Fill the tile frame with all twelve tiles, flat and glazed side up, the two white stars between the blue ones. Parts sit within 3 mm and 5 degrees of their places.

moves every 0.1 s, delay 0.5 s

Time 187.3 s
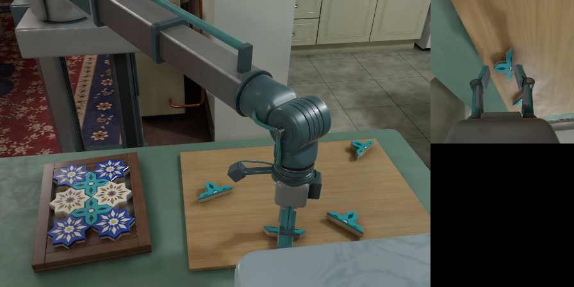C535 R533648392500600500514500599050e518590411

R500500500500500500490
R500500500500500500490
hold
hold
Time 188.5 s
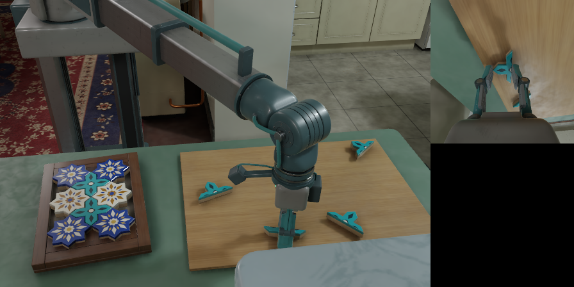C535 R533648392500600500514500599038e518590411

R450488513500522500500
R445494514500524500500
R444497514500524500500
R444499514500524500500
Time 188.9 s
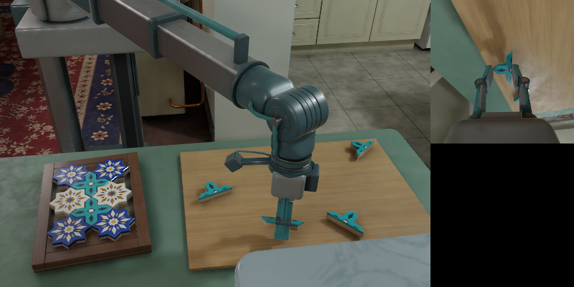C535 R528640393500600500526500597038e514583412

R444500514500524500500
R444500514500525500500
R443500514500525500500
R444500514500524501500
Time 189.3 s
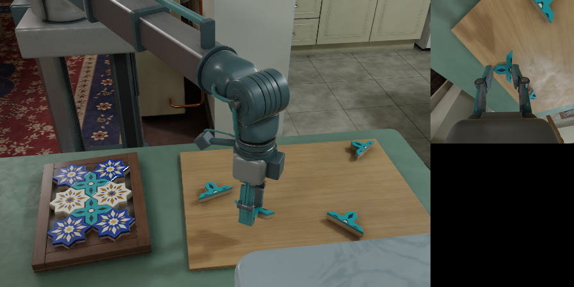C535 R513637396500600500547500589038e499580417

R444500514501524501500
R444501514501524501500
R443502514500525500500
R444503514500524500500
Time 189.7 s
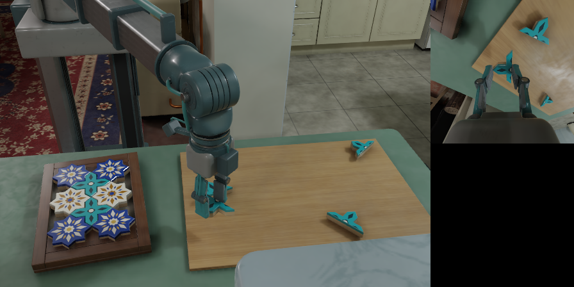C535 R495637400501600500568500573038e482580422

R446505514500524500500
R449506513500522500500
R459507510500518500500
R470507507500514501500
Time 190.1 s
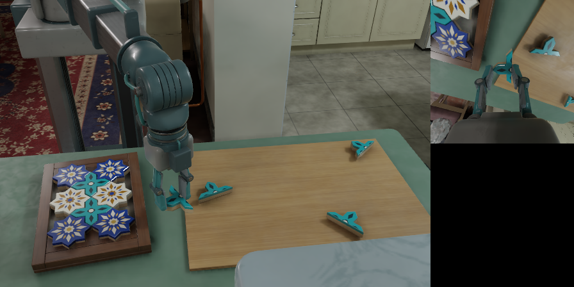C535 R475638405500600500587500549038e466581426

R482505504
R491503502
hold
hold
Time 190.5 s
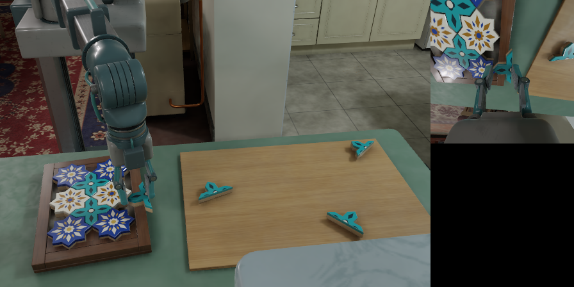C535 R461639408501600500595500530038e451582431

hold
R500501500
R500503500
R500505500500501499500
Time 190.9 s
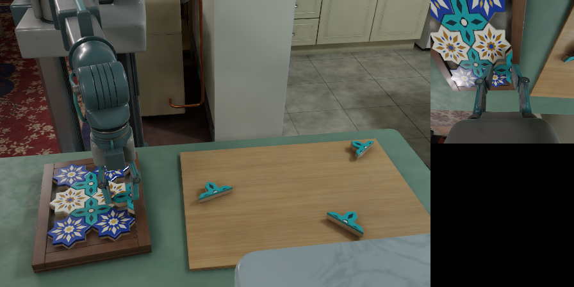C535 R457641409500600500597500523038e448583432

R500506500
R500507500
R500508500
R500508500
R500508500
R500507500
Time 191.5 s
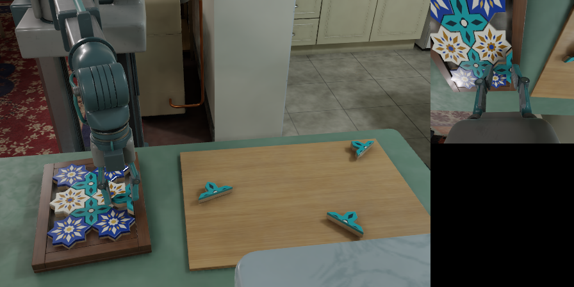C535 R457642409500600500597500523038e447584432

R500505500
R500503500500500500510
R500502500500500500507
hold
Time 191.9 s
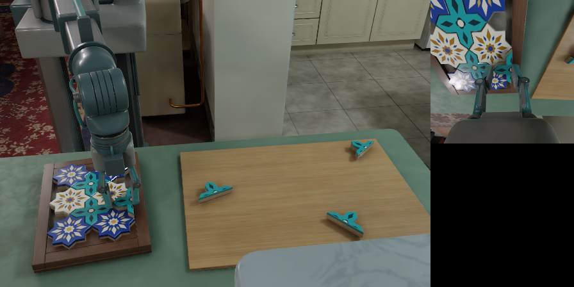C535 R457644409500600500597500522038e447586432

hold
R500500500
hold
hold
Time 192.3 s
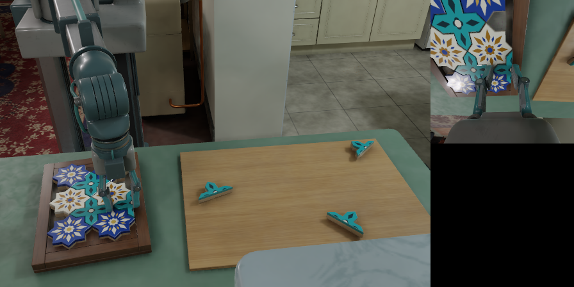C535 R456646409500600500597500522040e447588432

hold
R500493500
R503486501500501500500
R515480506500504500500
R531479512500507500506
R548484519500511500500
R559490523500513500500
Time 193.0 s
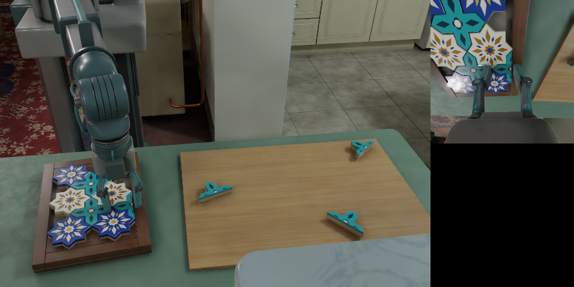C535 R456646409500600500597500522045e447587432

R565495526500514500500
R568498527500515500500
R569499528500515500500
R570500528500515500500
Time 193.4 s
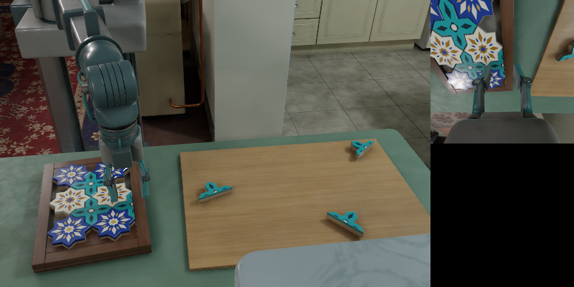C535 R466639413500600500599500514046e454582435

R570500527500515500500
R570500527500515500500
R570500527500515499500
R570500528500515499500
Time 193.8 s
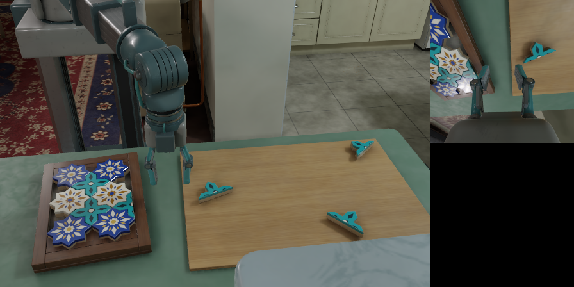C535 R485638420500600500600500500051e472581442

R569500528500515499500
R569500527501515499500
R569500527501515499500
R570500527501515500500
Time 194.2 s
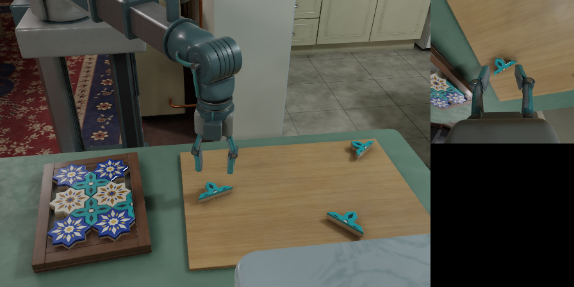C535 R507638429499600499599501484051e491581449

R570500528500515500500
R570500528500515500500
R570500528500515499500
R570500527500514499500
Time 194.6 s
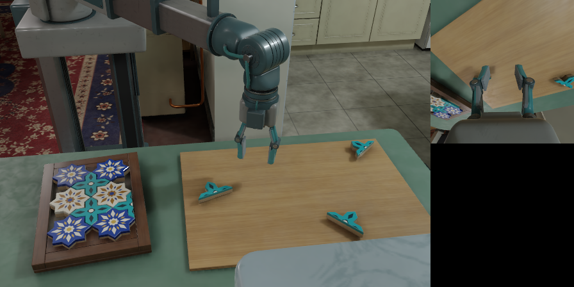C535 R531638439500600500594500466051e510581456

R570501527500514499500
R569502527500514500500
R565504526500514500500
R559506524500513500500
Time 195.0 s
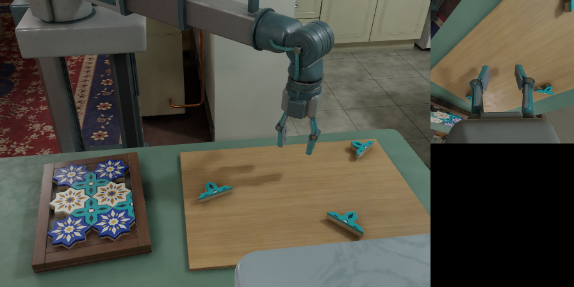C535 R553638449500600500587500451051e531581463

R547507519500511499500
R534507513500508499500
R520505508
R510503504
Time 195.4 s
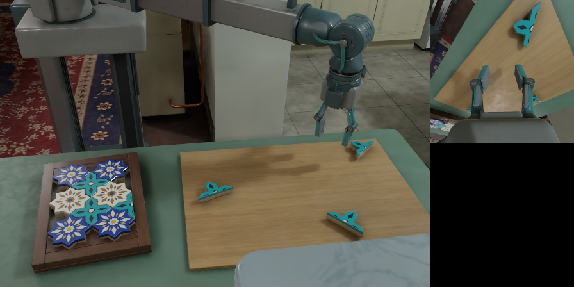C535 R574639457499600500579500438051e551582470

hold
hold
hold
hold
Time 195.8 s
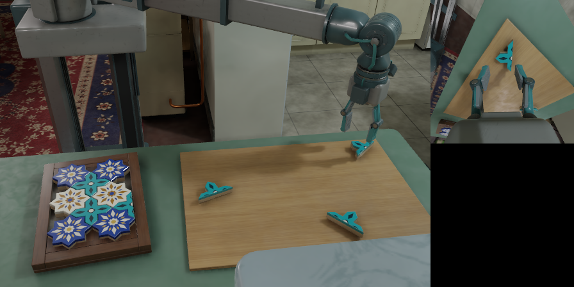C535 R584641462500600500573500432051e562583474

R500508500
R500515501
R500520501
R500520501
R500515500
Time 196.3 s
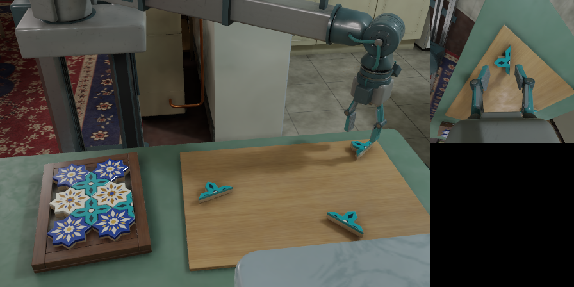C535 R585641462500600500573500431051e563584474

R500509500500500500460
R500505500500500500460
R500502499500500500460
R500501499500500500460
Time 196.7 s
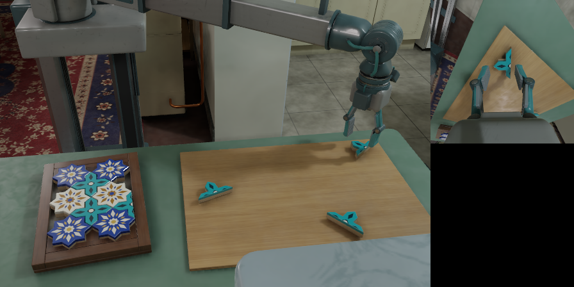C535 R585646462500600500573500431051e563588475

R500500499500500500490
R500501500500500500490
R500501500500500500490
hold
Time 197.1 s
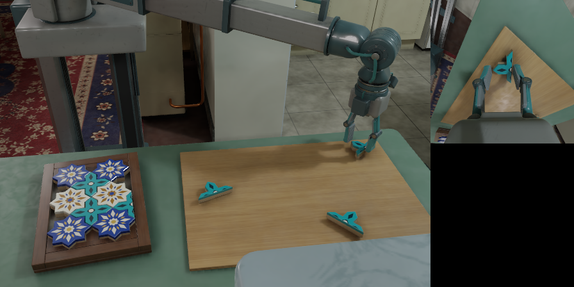C535 R585649462500600500573500431038e563590474

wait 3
R500493500
R498485499
R489474497500497500500
R477468495500494500500
R459472491500490500500
R444480487500487500500
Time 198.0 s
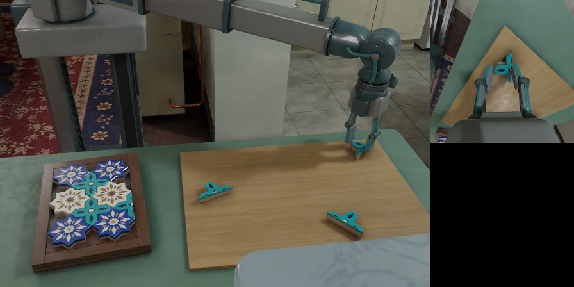C535 R585649462500600500573500431038e563590474

R433489485500486500500
R429495484500485500500
R427498484500485501500
R427500483500485501500
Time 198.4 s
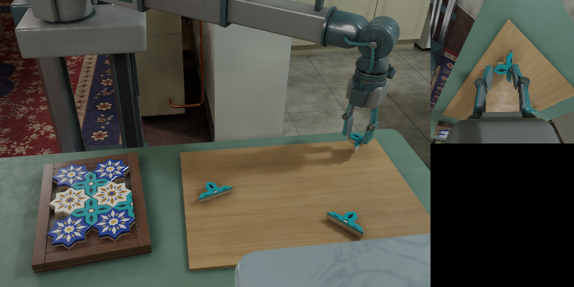C535 R579640461500600500576500435038e558583473

R427500483500485501500
R426500483500484500500
R426500483500484500500
R426500483500484500500
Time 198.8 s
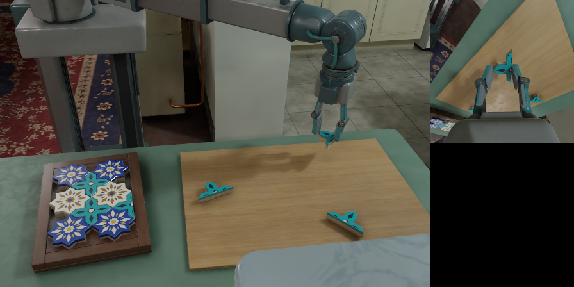C535 R558637455501600500586499448038e537580469

R427500483500485501500
R427500484500485501500
R426500484500485501500
R426500484500485500500
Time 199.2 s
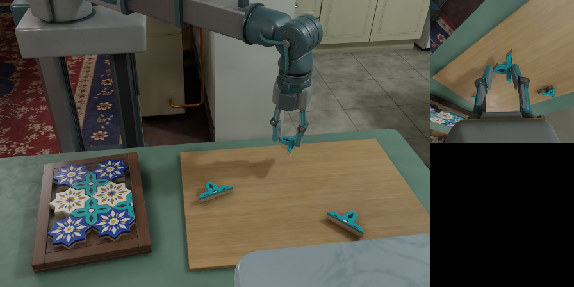C535 R532637449501600500594499466038e515580465

R426500483500485500500
R427500483499485500500
R427500483499485501500
R426500483499484501500
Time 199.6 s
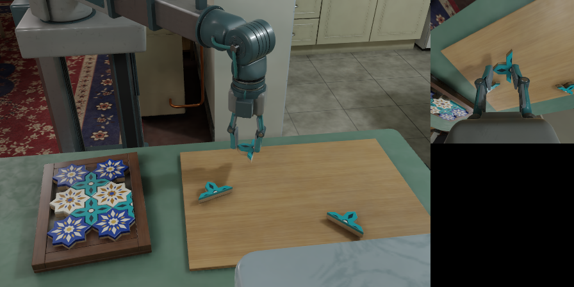C535 R512637444500600500598500480038e495580462

R426501483500484501500
R427502484500485501500
R431505485500486501500
R438507486500487501500
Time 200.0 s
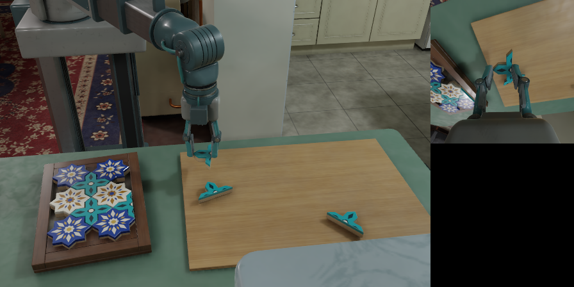C535 R489637438501600500600499496038e474580458

R451508489500489500500
R464508492500492500500
R479506495
hold
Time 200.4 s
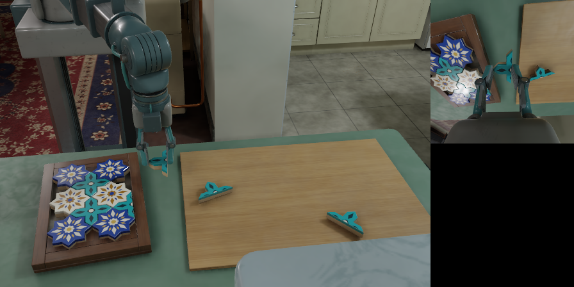C535 R466638432500600500599500513038e454581454

hold
hold
hold
hold
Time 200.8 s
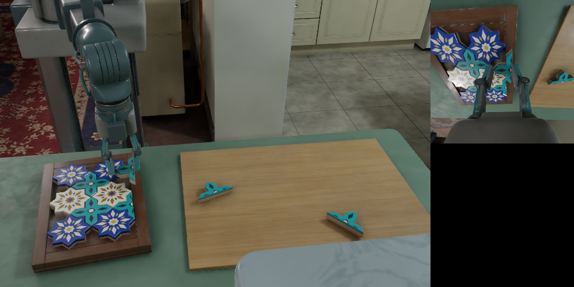C535 R452641429500600500597499523038e443583452

R500501500
R500503500
R500505500
R500506500
R500507500
R500507500
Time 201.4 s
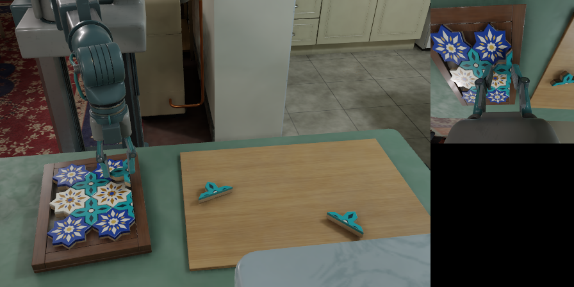C535 R452641428500600500597500523038e442583451

R500508500
R500507500
R500506500
R500504500500500500510
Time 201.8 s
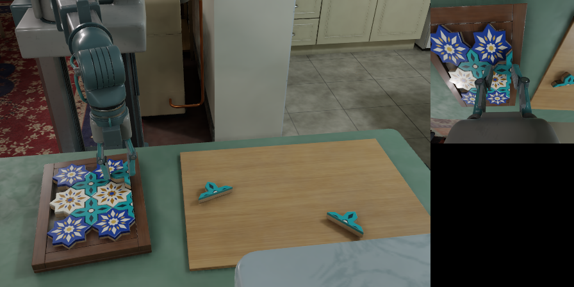C535 R452643428500600500597500523038e442585451

R500502500500500500507
hold
hold
hold
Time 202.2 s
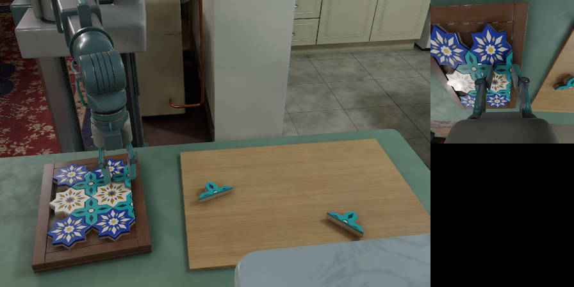C535 R452645428500600500597500523038e442587451

hold
R500493500
R503486499
R516480496500497500500
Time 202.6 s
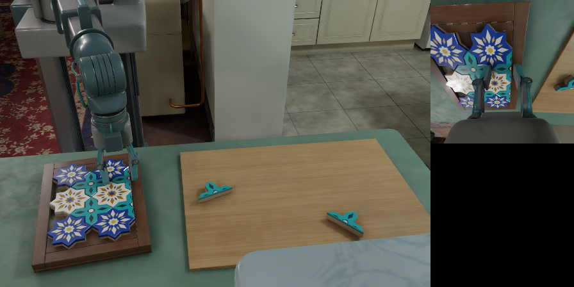C535 R452646428500600500597500523045e442587451

R533479492500495500506
R550484488500492500500
R563490485500490500500
R569495484500489500500
R573498483500489500500
R573500483500489500500
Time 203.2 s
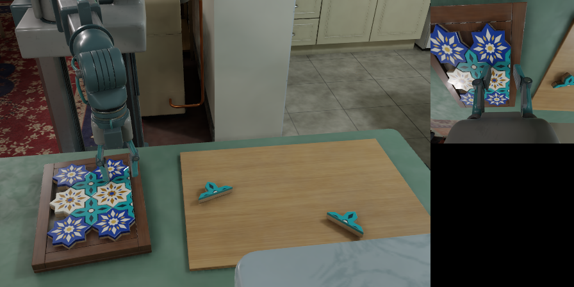C535 R454641428500600500597500525045e446583450

R574500483500489500500
R574500483500489499500
R574500483500489499500
R574500483500490499500
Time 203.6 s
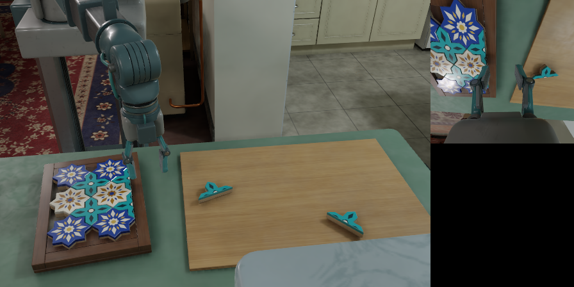C535 R476638423500600500593500536051e464581445

R574500483500490500500
R574500483500489500500
R573500482500489500500
R573500482500489499500
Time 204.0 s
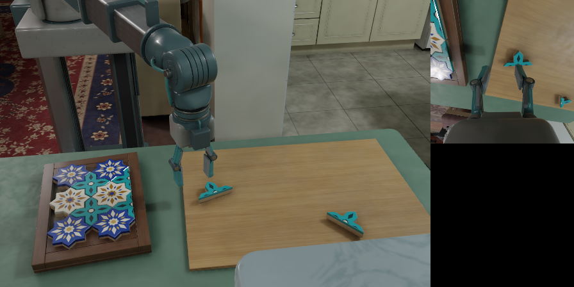C535 R499638418500600500588500547051e485581438

R574500483500489499500
R574501483500489499500
R573502483500489500500
R569505483500490500500
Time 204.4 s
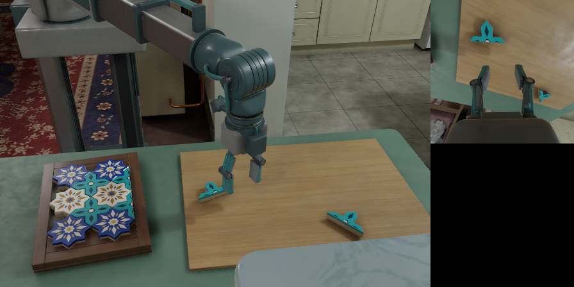C535 R520638414499600500583500556051e507581432

R563507485500491500500
R550508488499493499500
R536507492499494499500
R521505496
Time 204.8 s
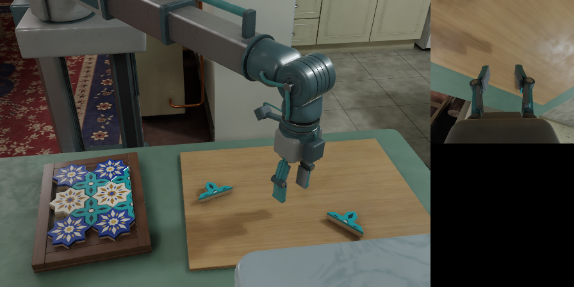C535 R543638409500600500576500565051e529581426

hold
hold
hold
hold
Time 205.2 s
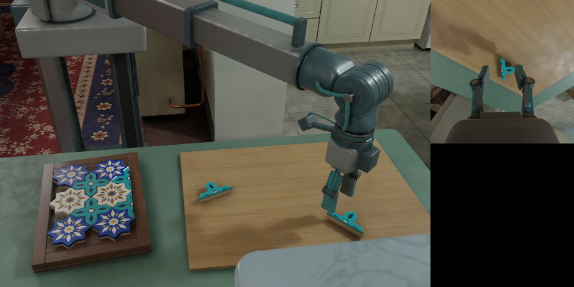C535 R563641404500600500569500573051e546583422

R500508499500501500500
R500515499
R500520499
R500520500500501500500
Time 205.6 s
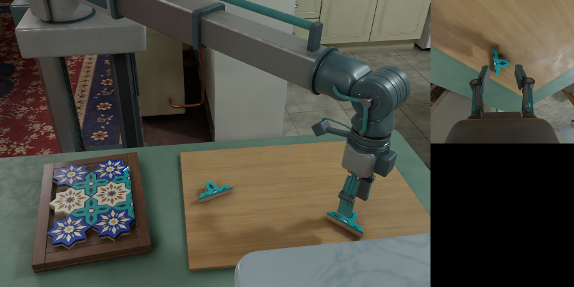C535 R566641404500600500568500574051e548584421

R499515500
R499509500500501500460
R500504499500500500460
R501502499500500500460
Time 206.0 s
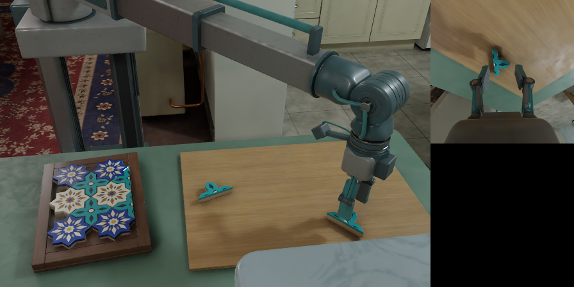C535 R566645403500600500568500573051e548587421

R501501499500500500460
R501501500500500500461
hold
R500501500
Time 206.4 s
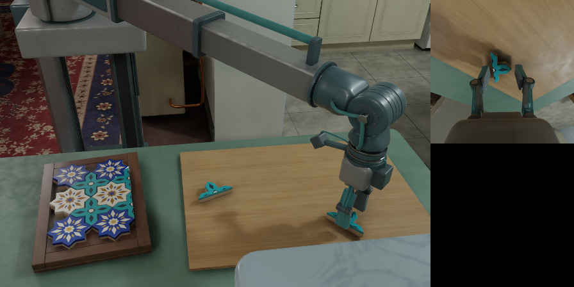C535 R566649403500600500569500573044e548590421

hold
hold
hold
hold
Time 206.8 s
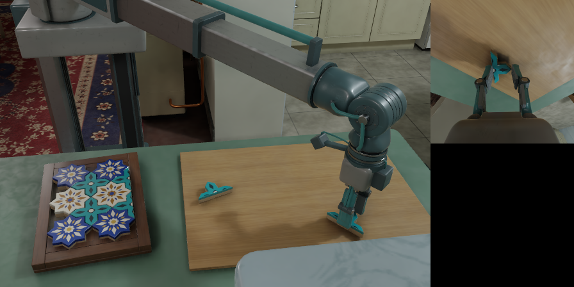C535 R566648403500600500569500573037e548590421

R500494500
R499485500
R490473500500502500500
R477466500500504500500
R457471500500506500500
R442480501500507500500
R431489501500508500500
R426495502500509500500
R424498501501509500500
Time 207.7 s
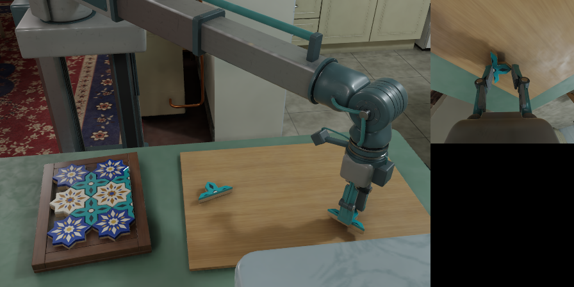C535 R565643403500600500569500572037e546585421

R424500501501509500500
R424500501500509501500
R424500501500509501500
R423500501500509501500
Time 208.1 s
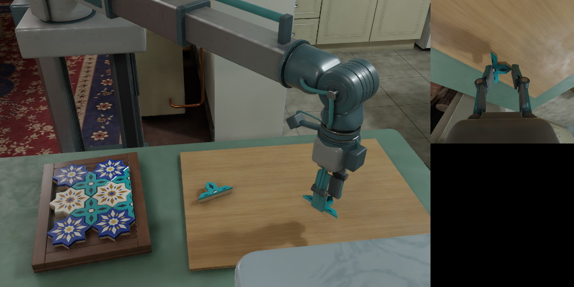C535 R547637403500600500575500567037e527580422

R424500501500509500500
R423500501500509500500
R424500501500509500500
R424500501500509501500
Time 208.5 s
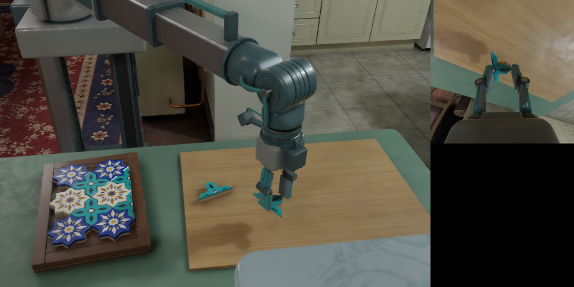C535 R523637403500600500581500559037e505580423

R424500501500509501500
R424500501500509501500
R424500502500509500500
R424500502500509500500
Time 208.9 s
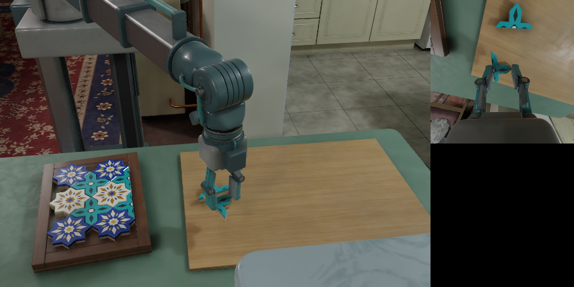C535 R496637402501600500587499549037e482580424

R423500501500509500500
R423501501500509501500
R424502501500509501500
R428505501500509501500
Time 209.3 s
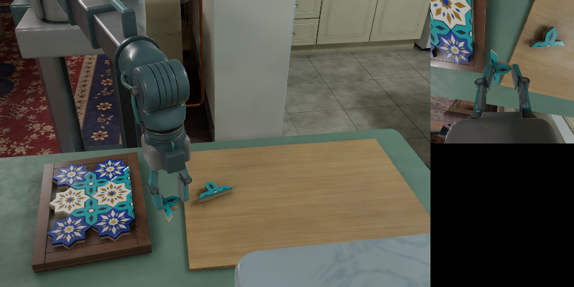C535 R475637402500600500591500542037e461580425

R435507501500508501500
R448508501500506501500
R463508501500504501500
R478506500500503500500
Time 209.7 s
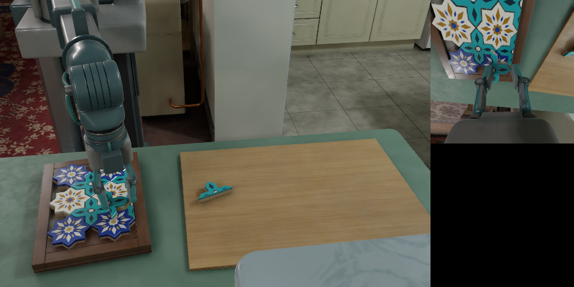C535 R448637402501600500595499531037e440580426

hold
hold
hold
hold
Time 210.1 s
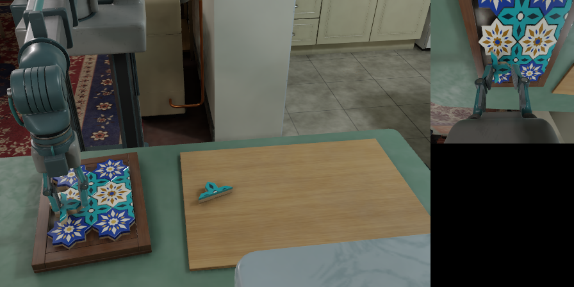C535 R430640402500600500597500524037e424582426

hold
R500502500
R500504500
R500506500
